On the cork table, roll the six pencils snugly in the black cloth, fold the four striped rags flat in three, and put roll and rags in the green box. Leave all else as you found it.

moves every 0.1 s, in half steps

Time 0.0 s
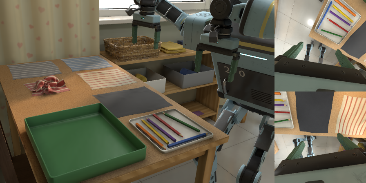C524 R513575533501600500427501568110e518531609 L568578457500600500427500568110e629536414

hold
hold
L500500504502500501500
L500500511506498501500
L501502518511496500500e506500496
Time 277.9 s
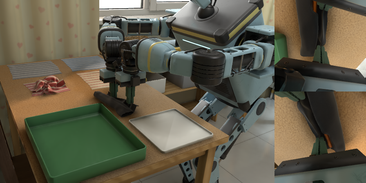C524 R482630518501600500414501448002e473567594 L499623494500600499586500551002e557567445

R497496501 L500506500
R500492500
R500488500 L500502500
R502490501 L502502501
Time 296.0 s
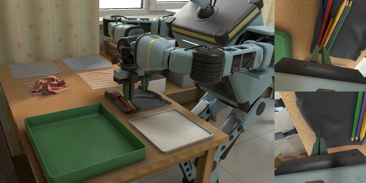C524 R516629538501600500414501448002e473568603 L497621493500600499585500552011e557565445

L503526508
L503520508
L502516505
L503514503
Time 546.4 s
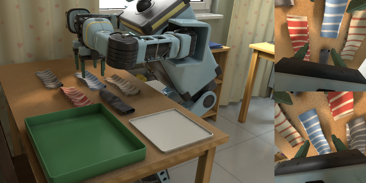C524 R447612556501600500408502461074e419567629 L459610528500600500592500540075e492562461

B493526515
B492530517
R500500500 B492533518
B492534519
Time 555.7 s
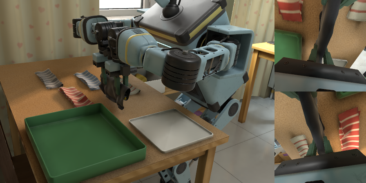C524 R476611515505600503413506451022e439568582 L490610488504600502587495549020e534564426

R484476482502506496497 L478476480502506496497
R480478476501506498496 L475478472501506498500
R478480471501508498509 L473480466501508498500
R478482464501508498497 L471482461501508498500
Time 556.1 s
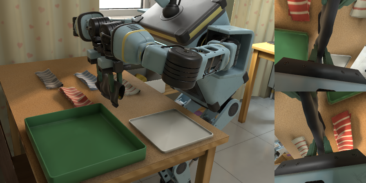C524 R472606509507600504410508456021e439566578 L485605482507600503590493544018e534562426

R478484464501508498500 L471484461501508498500
R480484465500508500497 L474486465501508498500e503488499
R482486470500506500500 L477488468501508498500
R488492477500504500500 L483490475
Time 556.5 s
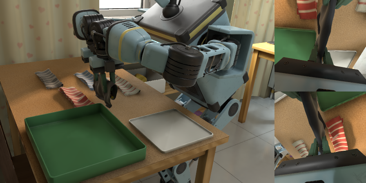C524 R468603502508600504408509461014e441564573 L479603474508600503592491539018e535560426

hold
hold
hold
R500500500500500500503
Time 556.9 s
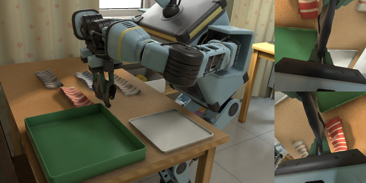C524 R468603501508600504408509461015e441563572 L479602473508600503592492539018e535560426

hold
R500500500500500500497
hold
hold
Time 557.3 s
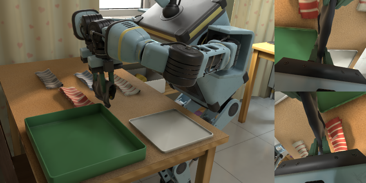C524 R468603501508600504408509461014e441563572 L479602473508600503592492539018e535560426

hold
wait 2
B501501501
B502503503
B503504504
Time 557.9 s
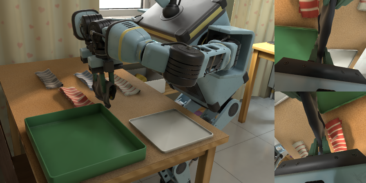C524 R468603500508600504408509461014e441563571 L479602472508600503592492539018e535560425

B504505504
B505506505
B506507506
B506507506
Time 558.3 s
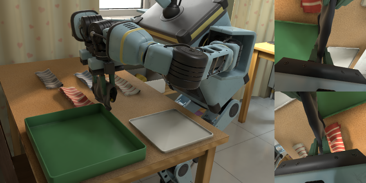C524 R468603495508600504409509459014e441563566 L480602467508600503591492541018e537560421

B506508506
B506508507
B506508507
B506508507
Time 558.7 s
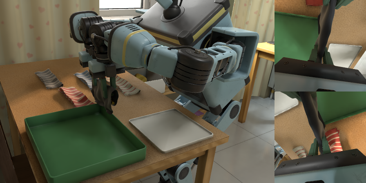C524 R469603488508600504410509457014e440563559 L482602461508600503590492543018e539560416

B506508507
B506507506
B505506506
B505505505
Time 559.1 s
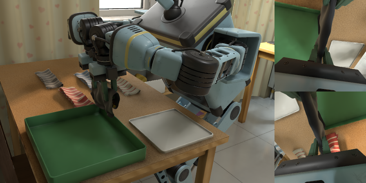C524 R470603482508600504411509456014e439563552 L483602455508600503589492544018e541560412

B504505504
B503504503
B502503502
hold
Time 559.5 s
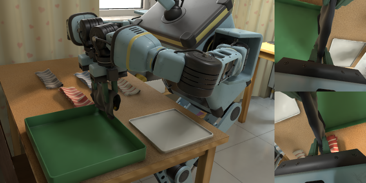C524 R470603480508600504411509455014e439563549 L483602453508600504589492545018e542560409

B500501501
B501501502
B502502503
B504504503
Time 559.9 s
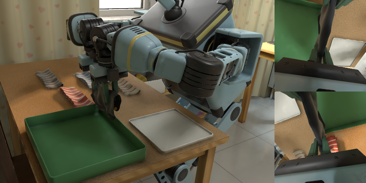C524 R470603478508600504411509454014e439563548 L484602452508600503589492546018e543560408

B505506504
B505507506
B505507507
B506508507
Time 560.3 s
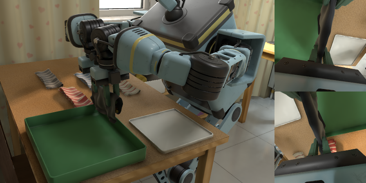C524 R471603473508600504412509453014e439563542 L485602446507600504588492547018e545560404

B507508507
B506508506
B506507506
B505506506
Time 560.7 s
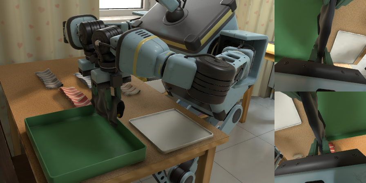C524 R473603467508600505413509451014e439563535 L487602440507600504587492549018e547560400

B504505505
B503505504
B503504503
hold
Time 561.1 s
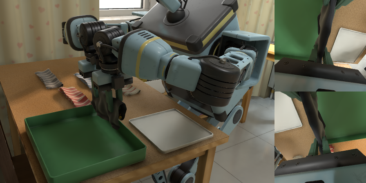C524 R473603463507600505414509450014e439563531 L488602437507600504586492550018e549560397

hold
hold
hold
hold
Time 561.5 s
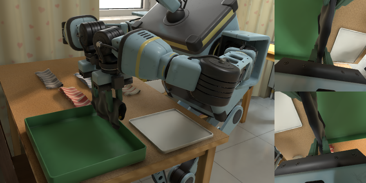C524 R473603463508600505414509450014e439563531 L488602437507600504586492550018e549560397

hold
hold
hold
hold
hold
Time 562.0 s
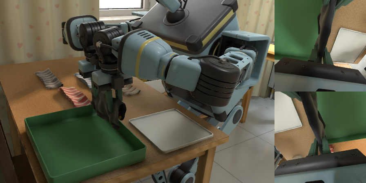C524 R473603463508600505414509450014e439563531 L488602437507600504586492550018e549560397

hold
hold
hold
hold
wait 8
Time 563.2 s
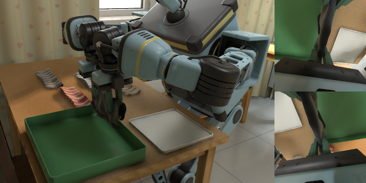C524 R473603463508600505414509450014e439563531 L488602437507600504586492550018e549560397

R487500490501500498500 L487500490501500498500
R475500478502500496500 L477500479503500497500
R470502474502498496500 L472502475503498497500
R471504476502498496500 L472502475502498496500
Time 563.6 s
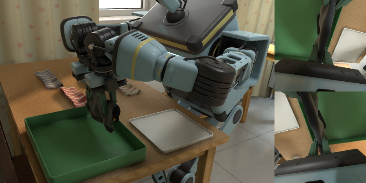C524 R469604460510599506414511450014e440564529 L484602434509599506586489550018e547560398

R471504476502500496500 L473502477502500496500
R473504477502500496500 L472504479502500496500
R473504477502500496500 L474506480502500495500
R474504480502500496500 L476506481504500495500
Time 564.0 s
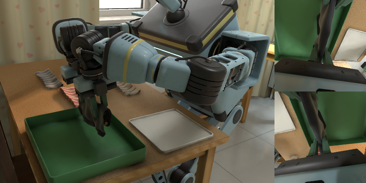C524 R462605454513599508415515450014e441564526 L477603428513599508585485550018e543561401

R476506481502498496500 L476506481503500497500
R476508481503498497500 L476506481502500496500
R476510481504500495500 L478510481502500496500
R476512481502500495500 L478514481502498495500
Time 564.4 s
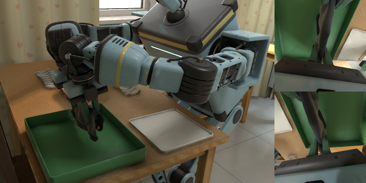C524 R457606450517598510416520450014e444565521 L472605424516598510584481550018e538562404

R478516481502500495500 L478514481502498495500
R478518481502500496500 L479516484502500496500
R479518482502500496500 L479518484503500497500
R480518485502500496500 L480518485503500497500
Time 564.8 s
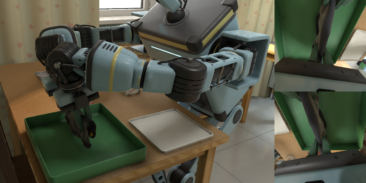C524 R452610446520597512417524450014e447566517 L467609420520597512583477550018e533563408

R482518486 L481516488
R481518488 L483516488
R485516489500500500500 L484516491500500500500
R486516492 L486516492
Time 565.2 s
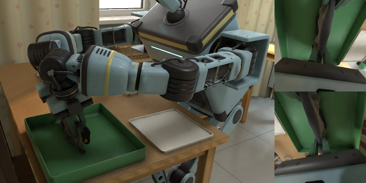C524 R449614444521597512417525450014e450567513 L464612418520597513583476550018e530565412

R488516493 L488514493
R487516494 L490514493
R490514493 L490516493
R490514493 L490514493
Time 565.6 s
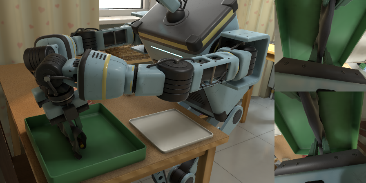C524 R446616442521597512417525450014e453568511 L462615416520597513583476550018e527566414

R488514493499500502500 L488512493
R486512492 L485512494499500502500
R484512491498500504500 L484512491496500505500
R485512489497500507500 L484510491495500507500
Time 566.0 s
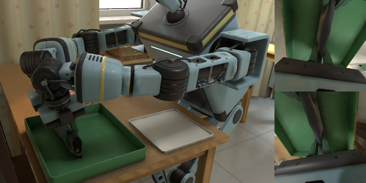C524 R443620440519597511416522450014e455569508 L458618414518598511583479551018e525567417

R484510491496500509500 L486508492497500507500
R484508491494500508500 L484508491497500507500
R484508491495500507500 L484508491495502507500e500494504
R486508492495500507500 L484508491494502508500
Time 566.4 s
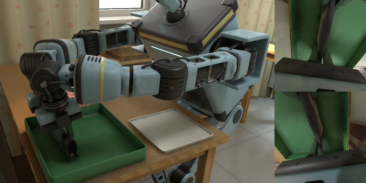C524 R440621438514599508415516449014e456569508 L455620413513599507585485551018e524567418

R485508489496500509500 L484506491496500509500
R485508489496500509500 L484508491497500507500
R483508488494500508500 L484508491494500508500
R482508490494500508500 L482508490494500508500
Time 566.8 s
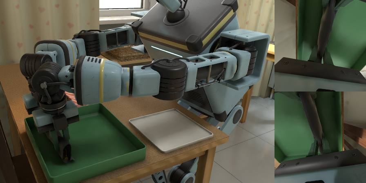C524 R437623436508600505415510449015e456569507 L452622411508600504585491551018e524567418

R484508491494500508500 L482506490496500509500
R486510492496500509500 L486506492496500509500
R488510493497500507500 L490504493
R492508494 L493502495498500504500
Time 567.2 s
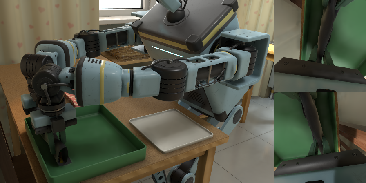C524 R434623435502600502415503448015e456570508 L449623409502600502586497552019e524568418

L495502498
L498502499499500502500
hold
hold
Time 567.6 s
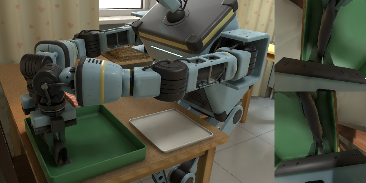C524 R434623434502600501415502448015e456570507 L449623409501600501586499552019e525568418

hold
hold
hold
L498502499
hold
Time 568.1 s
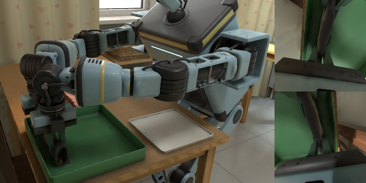C524 R434623434502600501415502448015e456570507 L449623409501600501586499552019e525568418

hold
hold
hold
hold
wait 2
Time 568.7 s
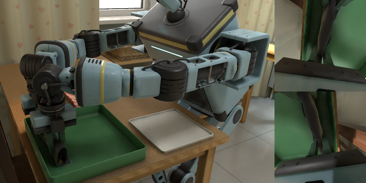C524 R433623434502600501415502448015e456570507 L449623409501600501586499552019e524568418

hold
hold
hold
R500502500499502502503 L498498499499500502491
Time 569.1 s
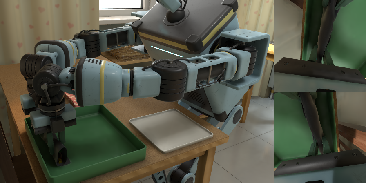C524 R433623434502600501415502448015e456570507 L449623409501600501586499552019e524568418

R500500500498502504506 L498496499
R500498500e492492508 L500494500497500501506
R500496500499500502503 L500496500497500501510
L500498500
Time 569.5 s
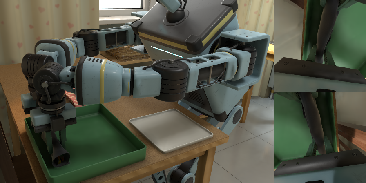C524 R433623434500600500414500449024e455569509 L449622409500600499586500552025e525568417

R500498500500500500504 L500498500500500500504
hold
R500500500498500499504 L500500500500500500504
hold
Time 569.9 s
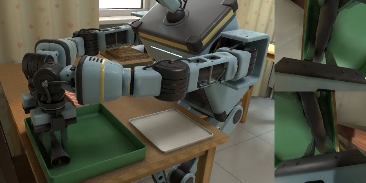C524 R433623434500600500414500449033e454568509 L449622409500600499586500552033e525567417

R499500502500500500504 L499502502500500500504
L502500501
L502500501
R503500499
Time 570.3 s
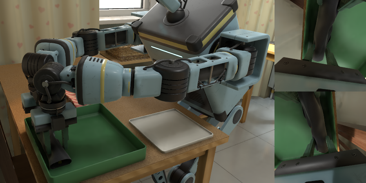C524 R433623435500600500414500449036e454569509 L449622409500600499586501552037e525568417

R503500499500500500503 L500500500500500500504
hold
hold
hold
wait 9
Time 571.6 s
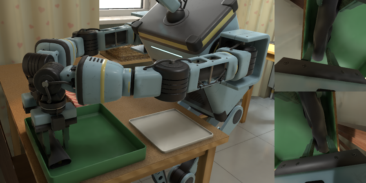C524 R434623434500600500414500449039e454569509 L449622409500600499586501552041e526568416

hold
R499500502500500500507 L500498500500500500506
hold
R500498500
hold
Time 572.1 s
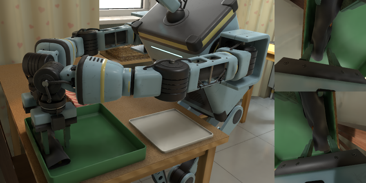C524 R434623435500600500414500449046e454569509 L449622409500600499586501552047e526567416

R500498500500500500506 L502498501500500500506
R500498500
R500496500500500500503 L500496500500500500504
R502494501 L500494500
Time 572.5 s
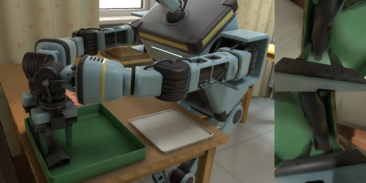C524 R434622435500600500414500449055e454568509 L449621409500600499586501552057e526567416

R502492501500500500503 L502492501
R502488501 L502488501
R502482501 L502482501500500500504
R503478503 L504478502
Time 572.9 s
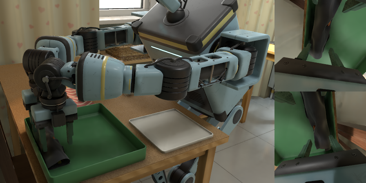C524 R434620435500600500414500449058e454567510 L449618409500600499586501552061e526566416

R505476504500500500504 L505476502
R505476502 L505476502
R508478506 L508478506500500500503
R514480508499500502500 L514482508499500502500
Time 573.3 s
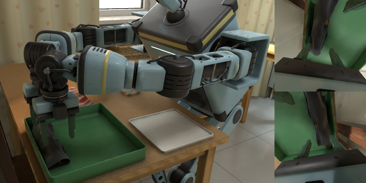C524 R436615436500600500414500449062e452565511 L451613410500600499586501552064e528564414

R520482513496500505500 L520482513498500505500e534486467
R528482516494500508500 L528482516496500509500
R531482518493500510503 L531484518493500510500
R533484519493500510500e476486535 L533486519493500510500
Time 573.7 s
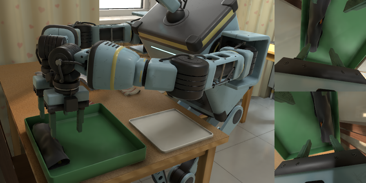C524 R441611439494600496414493449065e446563518 L456610413494600496585508552064e536561406

R528488516496500509500 L528488516495500511503
R520492513497500507500 L521492511497500507500
R512498507 L512496507498500504500
R505500504 L505498504
